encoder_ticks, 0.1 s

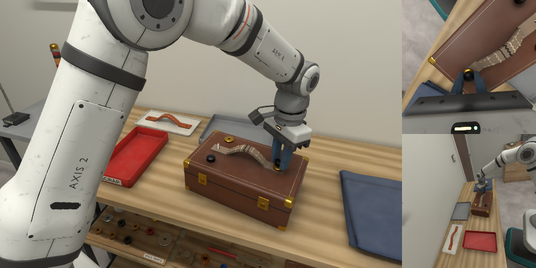R joints 18 27 96 -1 58 -166, 577 -174 939, -1 -1 -100, 53 85 -1, 24. Torso joints 423. Camera 58 -292 1355, 68 48 -56, 56 -83 -1
2257,2357,3137,2041,2704,156,24,423

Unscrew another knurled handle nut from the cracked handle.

2257,2359,3134,2041,2708,144,0,423
